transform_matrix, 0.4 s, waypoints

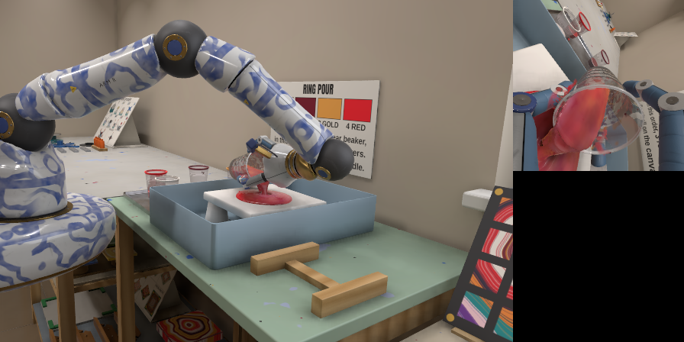R 508 -120 129, -1 97 -23, 86 12 49, 60, tips 0 -40 147, 35 20 146, -29 17 146. Base. Camera 5 -863 290, 56 81 -18, 83 -56 4
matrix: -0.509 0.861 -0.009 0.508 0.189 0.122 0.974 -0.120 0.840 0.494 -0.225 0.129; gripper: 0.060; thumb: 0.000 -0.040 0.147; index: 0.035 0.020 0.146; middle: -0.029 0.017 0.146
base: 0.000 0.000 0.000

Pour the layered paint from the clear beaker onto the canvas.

matrix: -0.508 0.861 -0.006 0.508 0.111 0.073 0.991 -0.124 0.854 0.503 -0.133 0.128; gripper: 0.046; thumb: 0.000 -0.026 0.143; index: 0.018 0.010 0.141; middle: -0.013 0.008 0.141
base: 0.000 0.000 0.001
